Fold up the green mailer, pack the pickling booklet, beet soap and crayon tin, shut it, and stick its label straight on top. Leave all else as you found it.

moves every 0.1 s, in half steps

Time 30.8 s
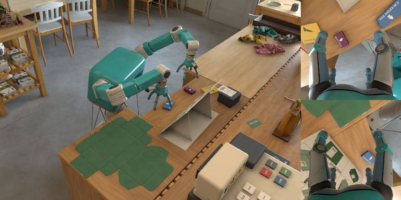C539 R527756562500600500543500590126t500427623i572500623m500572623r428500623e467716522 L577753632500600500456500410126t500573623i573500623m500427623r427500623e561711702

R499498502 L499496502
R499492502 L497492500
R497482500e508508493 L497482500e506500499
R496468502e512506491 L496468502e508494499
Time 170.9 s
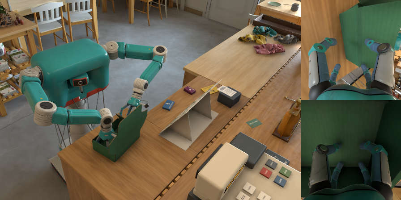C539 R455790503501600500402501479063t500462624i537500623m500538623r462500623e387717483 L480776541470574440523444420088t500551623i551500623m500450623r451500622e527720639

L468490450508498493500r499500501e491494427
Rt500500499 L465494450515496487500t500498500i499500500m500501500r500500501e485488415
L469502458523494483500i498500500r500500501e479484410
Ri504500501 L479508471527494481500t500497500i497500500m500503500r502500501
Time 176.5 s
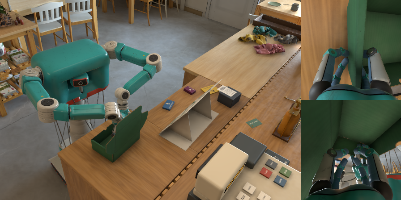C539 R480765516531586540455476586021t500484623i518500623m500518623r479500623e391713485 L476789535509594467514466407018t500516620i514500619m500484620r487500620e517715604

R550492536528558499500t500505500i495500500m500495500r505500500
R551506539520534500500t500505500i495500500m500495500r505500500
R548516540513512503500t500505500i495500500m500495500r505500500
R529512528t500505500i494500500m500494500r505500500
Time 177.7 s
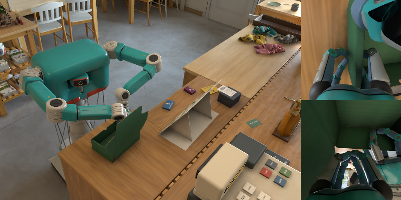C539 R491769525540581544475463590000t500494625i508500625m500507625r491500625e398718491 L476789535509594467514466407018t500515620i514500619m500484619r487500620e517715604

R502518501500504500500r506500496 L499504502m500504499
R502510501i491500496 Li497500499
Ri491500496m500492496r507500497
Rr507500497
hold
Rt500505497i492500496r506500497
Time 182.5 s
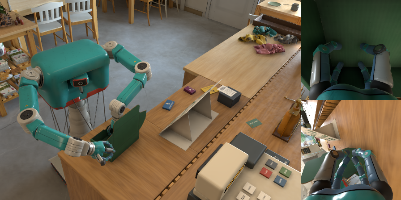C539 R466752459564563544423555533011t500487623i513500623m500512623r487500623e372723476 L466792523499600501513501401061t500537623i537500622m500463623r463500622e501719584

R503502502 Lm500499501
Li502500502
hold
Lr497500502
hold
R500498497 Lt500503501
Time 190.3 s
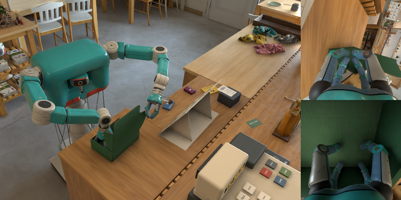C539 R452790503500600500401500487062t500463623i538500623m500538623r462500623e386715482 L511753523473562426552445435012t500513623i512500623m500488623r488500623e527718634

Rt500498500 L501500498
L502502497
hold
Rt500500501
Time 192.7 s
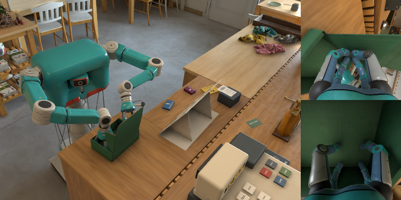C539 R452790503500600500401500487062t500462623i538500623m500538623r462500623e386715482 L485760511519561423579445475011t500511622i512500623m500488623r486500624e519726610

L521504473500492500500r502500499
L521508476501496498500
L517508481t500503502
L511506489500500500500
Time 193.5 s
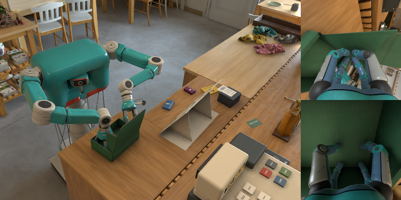C539 R452790503500600500401500487062t500462623i538500623m500538623r462500623e386715482 L485756512518561423579444474013t500513624i512500623m500488623r487500623e519723609

L475476562500512500500
L489478567500512500500
L500476568502512501500
L505472565502512501500t500499500
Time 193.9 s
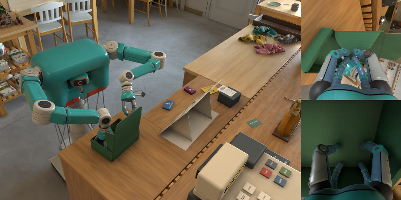C539 R452790503500600500401500487062t500463623i538500623m500538623r462500623e386715482 L483751526512561422576444467015t500515624i512500623m500488623r487500623e524720621

L506474551500508500500t500498499
L504486524500504500500
Lt500498499
hold
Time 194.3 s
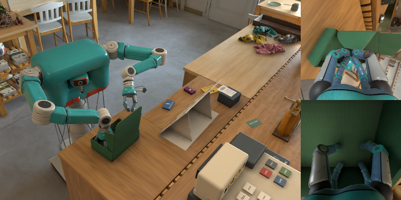C539 R452790503500600500401500487062t500463623i538500623m500538623r462500623e386715482 L483748531509561422575444465012t500513623i512500623m500488623r487500623e526717628

hold
hold
Rr497500502 L490468500515512487500t500507500i508500500m500492500r492500500e495446484
L480434500532526472500t500513500i513500500m500487500r487500500
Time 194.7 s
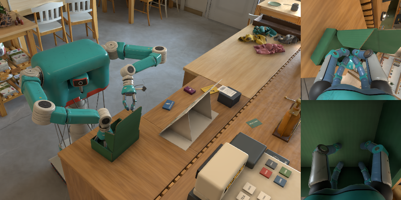C539 R452790503500600500401500487062t500463623i538500623m500538623r463500623e386715482 L482744531509566426569442457018t500516623i515500623m500485623r485500623e525713626

L475404493543536460500
L478400483550540458500
Rm500500501 L499412459549540462500
L522432436542538472500
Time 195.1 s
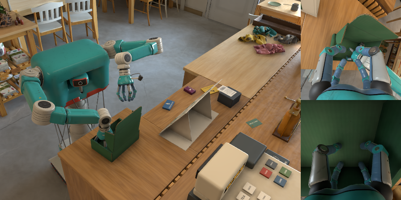C539 R452790503501600501401501487062t500463623i538500623m500538623r463500623e386715482 L480726525513585449536449422037t500526623i525500623m500475623r475500623e517691613

Rr497500501 L543450422536534480500
L551462418531530483500
L550468420525526484500
L546470424522522484500
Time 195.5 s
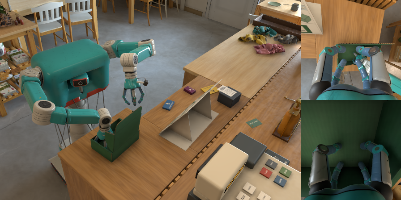C539 R452790503500600500401500487062t500463623i538500623m500538623r463500623e386715482 L491718509514593466512465407038t500526623i525500623m500475623r475500623e505687597

Rt500499500r496500501 L532478449516516489500
L514490478
Ri501500502
hold
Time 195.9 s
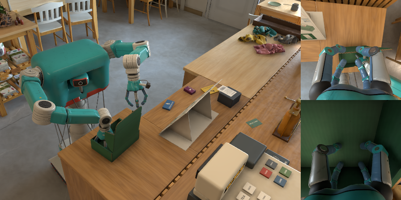C539 R452790503500600500401500487062t500462623i538500623m500538623r462500623e386715482 L493716505515594470506469405038t500526623i525500623m500475623r475500623e497686589

L501500498
L501518498505498509500
Ri502500501 L501542498515498519500
L502558497522500527500
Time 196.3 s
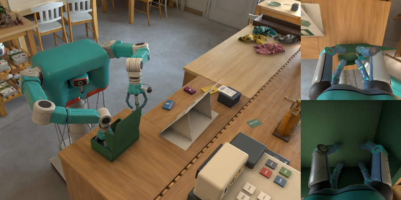C539 R452790503500600500401500487062t500462623i538500624m500538623r462500623e386715482 L493722505507597477510477403038t500526623i525500623m500475623r475500623e497688587

Rm500501500 L501562498522500530500
L500544500516498522500
L500518500
L500502500502500501500
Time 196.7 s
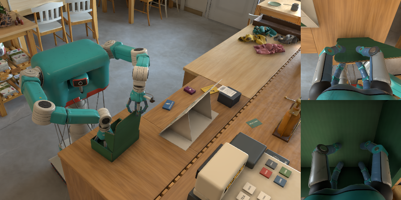C539 R452790503500600500401500487063t500462623i538500623m500538623r462500623e386715482 L493730505494599486513487402038t500526623i525500623m500475623r475500623e494694583

Ri502500501 Lt500498500i499500500m500502500r502500500
Lt500497499i496500499m500504499r504500499
Rr496500502 Lt500499500i499500500m500501500r501500500
Rm500501500 Lt500497499i495500499m500505499r505500499
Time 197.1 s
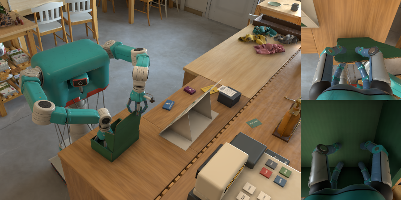C539 R452790503500600500401500487063t500462623i538500623m500538623r462500623e386715482 L493730505494599486512487402034t500524623i523500623m500477623r477500623e494694583

Rm500501500 Lt500500501i500500501m500500501r500500501
Rm500501500 Lt500499500i499500500m500501500r501500500
Rm500500501 Lt500494498i491500497m500509497r509500497
Rm500500501 Lt500496500i497500500m500503500r503500500
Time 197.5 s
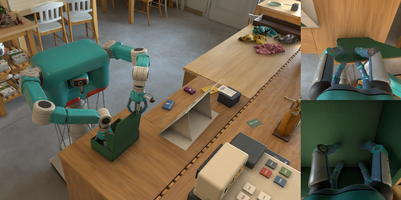C539 R452790503500600500401500487063t500462623i538500623m500538623r462500623e386715482 L493730505494599486512487402025t500520622i519500622m500481622r481500622e494694583

Rm500500501 Lt500495498i493500497m500507497r508500497
Ri503500501m500499500 Lt500502502i503500502m500497502r498500502
Rm500500499 Lt500499499i497500499m500503499r503500499
Rm500500499 Lt500502501i503500502m500497502r497500502
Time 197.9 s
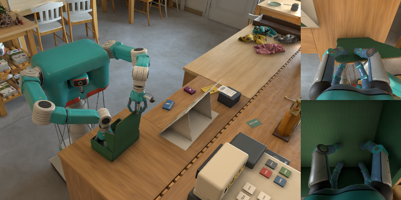C539 R452790503500600500401500487062t500462623i538500623m500538623r462500623e386715482 L493730505494599486512487402022t500519622i517500622m500483622r483500622e494694583

Rm500499500 Lt500499500i499500500m500501500r501500500
Rm500500501 Lt500494497i491500496m500509496r509500496
Lt500497501i498500501m500501501r501500501
Lt500497499i495500498m500505498r505500498
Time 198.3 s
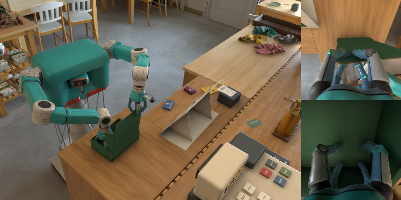C539 R452790503500600500401500487062t500462623i538500623m500537623r462500623e386715482 L493730505494599486512487402016t500515622i514500621m500486621r487500621e494694583

Lt500503502i504500502m500496502r496500502
Lt500501501i502500501
Lm500498502r498500502
Lt500499500i500500501m500500501r501500500
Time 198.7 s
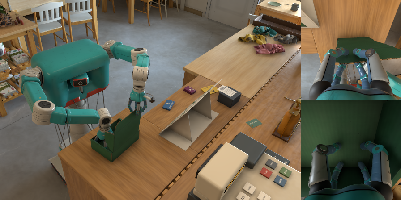C539 R452790503500600500401500487062t500462623i538500623m500537623r462500623e386715482 L493730505494599486512487402019t500517623i516500623m500484623r485500623e494694583

Lt500494498i492500497m500508497r508500497
Rm500501500 Lt500497500i497500500m500503500r502500500
Lt500495498i494500497m500507497r506500497
Lt500502501i503500502m500497502r497500502
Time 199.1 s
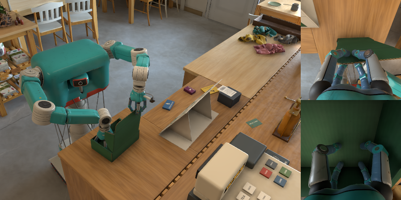C539 R452790503500600500401500487062t500462623i538500623m500538623r462500623e386715482 L493730505494599486512487402009t500512622i511500621m500489621r489500621e494694583

Lt500498499i498500499m500502499r502500499
Lt500494498i491500496m500509496r509500496
Lt500488493i482500489m500518489r517500489
Lt500488493i482500489m500518489r518500489
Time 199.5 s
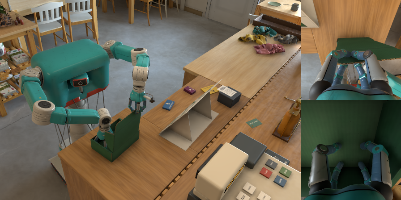C539 R452790503500600500401500487062t500462623i538500623m500538623r462500623e386715482 L493730505494599486512487402005t500509621i509500621m500491621r491500620e494694583

hold
hold
hold
hold
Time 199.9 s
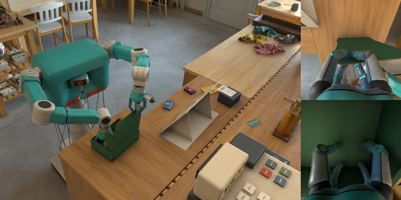C539 R452790503500600500401500487062t500462623i538500623m500538623r462500623e386715482 L493730505494599486512487402004t500509621i509500620m500491621r492500621e494694583

L501498498490500487500
L500498500481498475500
Ri504500502 L499500502478498470500
L499502502478500470500
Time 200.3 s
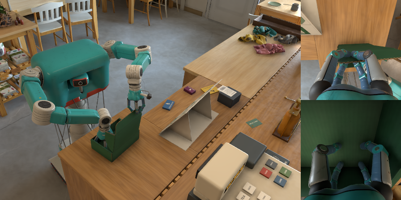C539 R452790503500600500401501487062t500462623i538500623m500538623r462500623e386715482 L493730505511596474510473404005t500510621i509500621m500491621r492500620e500693588

L498504503476500472500
Rr495500502 L495506504476500472500
L495508504478500470500
Rr495500501 L498512503478500470500
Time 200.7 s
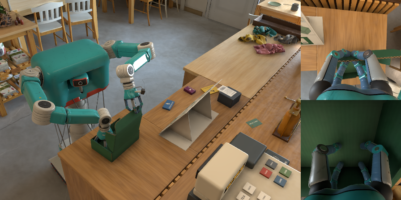C539 R452790503501600500401501487062t500462623i538500623m500538623r463500623e386715482 L492731506530586459502456410006t500510621i510500621m500491621r492500620e504690594

L505516496478500470500
L512522491478500470500
L513528490478500470500
Ri504500501 L513530490478500473500i482500487r515500490
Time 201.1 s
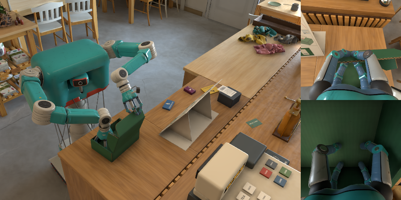C539 R452790503501600500401501487062t500462623i538500623m500538623r462500623e386715482 L494733505547570445491442419005t500510621i509500621m500492621r492500620e506690596

L513534490479498471500
L513536490479498471500
L512538491478500470500
Rr495500502 L512542491478500470500i484500489m500515490
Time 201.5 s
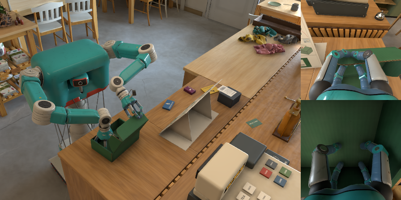C539 R452790503500600500401500487063t500462623i538500623m500538623r462500623e386715482 L496739503559548435477433429003t500509620i509500620m500492620r492500620e506694594

Rm500500501 L509546492478498473500
Rt500501500 L506546495483498477500t500493496i487500493m500511493r512500493
L498518503498500496500t500498499i495500498m500504498r504500498
Rr494500502 L490486510513500515500t500501500i499500500m500499500r499500500e499476507
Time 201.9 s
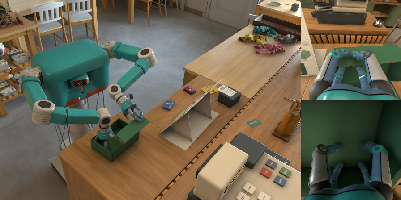C539 R452790503500600500401500487062t500462623i538500623m500538623r462500623e386715482 L496743503563536432470430435004t500509620i510500621m500492621r492500621e506700592

L485468513520498523500t500503501i501500500m500498500r498500500
L482464514520498523500t500504500i503500500m500497500r497500500
L479466517518500522500t500504500i504500500m500496500r496500500
L475466519516500522500t500512501i512500501m500488501r488500501
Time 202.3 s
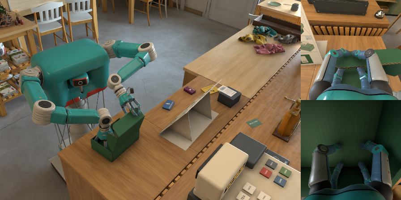C539 R452790503500600500401500487062t500463623i538500623m500538623r462500623e386715482 L492736507556555438482436426012t500513621i513500621m500488621r488500621e506692595

Rt500499500 L473462522516500522500t500510502i512500502m500488502r488500502
L469460524517500521500t500508502i509500502
L461456531515500517500
L455452536510500513500t500502501i502500501m500497501r497500501
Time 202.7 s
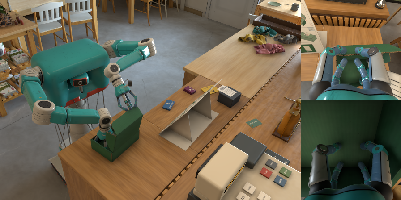C539 R452790503500600500401500487062t500462623i538500623m500538623r462500623e386715482 L484727513548568445490442419032t500523623i523500623m500478623r478500623e505686597

L456452534510500510500
L462458529508500509500
L477474517
hold
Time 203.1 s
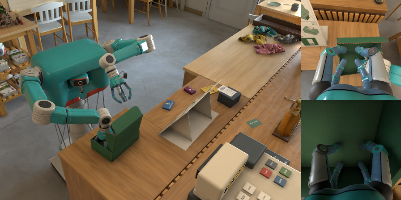C539 R452790503500600500401500487062t500462623i538500623m500538623r462500623e386715482 L477720518544573448493445417034t500524623i523500623m500477623r477500623e503681599

hold
L501500498
R496514499
R496490499
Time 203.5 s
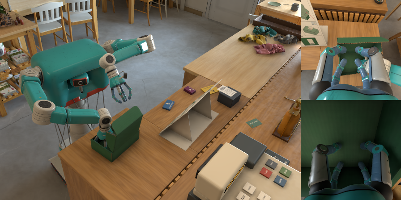C539 R452790503500600500401500487062t500462623i538500623m500538623r462500623e386715482 L477721518544573448493445417034t500524623i523500623m500477623r477500623e503681599

R497458500
R499422502i501500500m500500499r497500500
R496406505i498500499r503500499
R491406508i497500499r505500498
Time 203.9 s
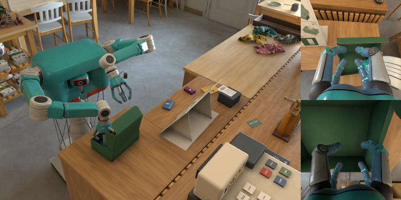C539 R451775504500600500401500487062t500462623i540500624m500538623r459500624e384707482 L477721518544573448493445417034t500524623i523500623m500477623r477500623e503681599

R483408515
R473402519498500499500
R467394517497502498500r501500500
R460390499492504491500
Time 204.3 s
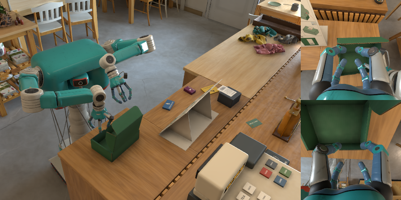C539 R446753506502600498401502488063t500462623i538500623m500538623r462500623e378696481 L477721518544573448493445417034t500524623i523500623m500477623r477500623e503681599

R453390479485508483500e428432498
R437396464479510478500
R425402457474512472500
R418406452470514470500
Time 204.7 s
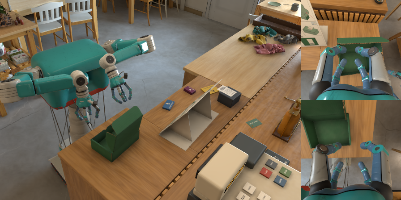C539 R432732497520596481402519494063t500462623i538500623m500538623r462500623e358683480 L477721518544573448493445417034t500524623i523500623m500477623r477500623e503681599

R421410452472514471500
R432424460476512476500
R448442470481508483500
R472468484489504491500
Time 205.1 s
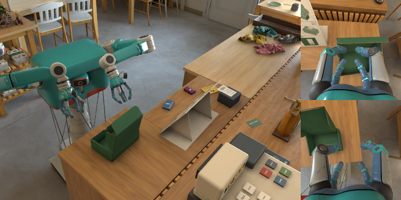C539 R420717488533587464406535497063t500462623i538500623m500538623r462500623e336679482 L477721518544573448493445417034t500524623i523500623m500477623r477500623e503681599

hold
R500498500
R499498502500500500500
R499498502
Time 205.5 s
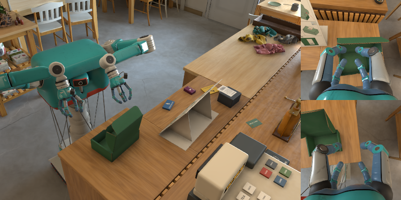C539 R419717488534587463406535497063t500462623i538500623m500538623r462500623e334679482 L477721518544573448493445417034t500524623i523500623m500477623r477500623e503681599

hold
hold
hold
R498498503
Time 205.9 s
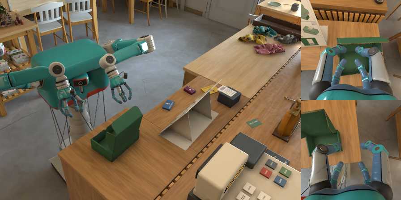C539 R420717488534587463406535497063t500462623i538500623m500538623r462500623e334679482 L477721518544573448493445417034t500524623i523500623m500477623r477500623e503681599

hold
R500496503
hold
hold
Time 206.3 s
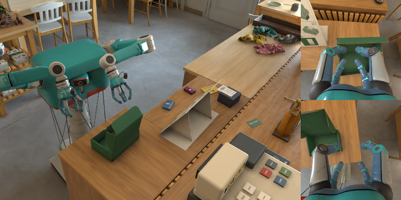C539 R420717488534587463406535497063t500462623i538500623m500538623r462500623e334679482 L477721518544573448493445417034t500524623i523500623m500477623r477500623e503681599

B500500498
B498500493
B496500484
B495500475
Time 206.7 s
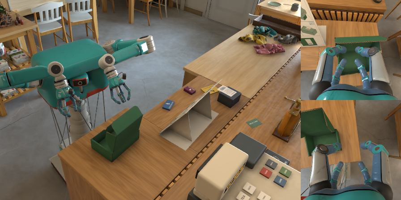C539 R416717489532587463406535500063t500462623i538500623m500538623r462500623e332679484 L475721516543573447491445417034t500524623i523500623m500477623r477500623e503681597

R495496504 B493499466
R497498500 L497498500 B490498459
R497498500 B489497451
B488496443
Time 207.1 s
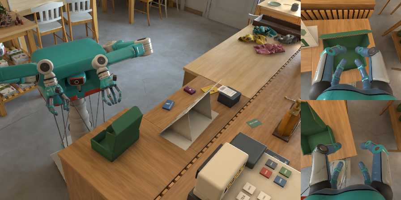C539 R401717491528587459407535510063t500462623i538500623m500538623r462500623e318679494 L462721512537573442482445419034t500524623i523500623m500477623r477500623e500681589

L498498499 B486495434
R499498502 B484493425
B483492416
R499498502 L499496502 B482491406
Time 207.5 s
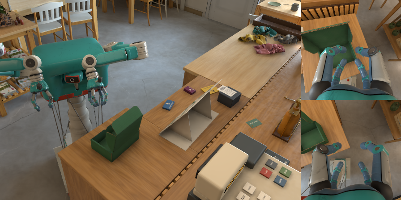C539 R380717497521587455410535525063t500462623i538500623m500538623r462500623e299679513 L443721507527573437469445423034t500524623i523500623m500476623r477500623e493681579

R498498499 B482489397
R497498500500502500500 B482488392
L499498502500502500500 B483486390
R500498500 L500498500 B483484388
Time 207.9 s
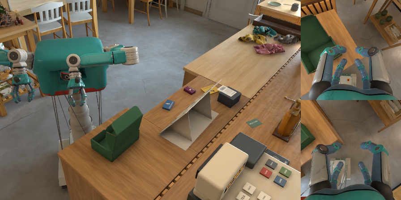C539 R352717509510587451418535545063t500462623i538500623m500538623r462500623e277679543 L416721505511573433451445432034t500524623i523500623m500476623r477500623e481681564

L498498499 B483482387
Le496494502 B483480387
B483478389
B484476391
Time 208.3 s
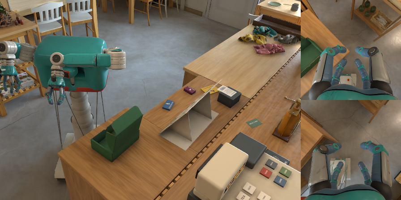C539 R326717528498587450432535564063t500462623i538500623m500538623r462500623e263679578 L388721508495573432436445446034t500524623i523500623m500476623r477500623e465680549

B484474395
B484471399
B484470403
B485467409
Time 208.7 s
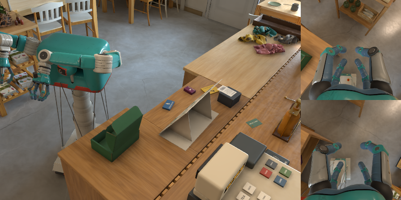C539 R309717547488587452446535577063t500462623i538500623m500538623r462500623e257679611 L365721515481573434427445460034t500524623i523500623m500476623r477500623e449680540

B486465414
B488464420
B489462427
B491460442
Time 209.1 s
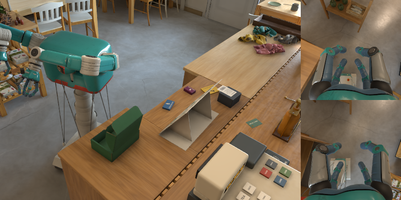C539 R298717563480587454459535584063t500462623i538500623m500538623r462500623e257679636 L348721523471573438421445472034t500524623i523500623m500476623r477500623e434680534

L504498498500498500500 B492458454
B493456465
R501498498500498500500 B495455481
hold
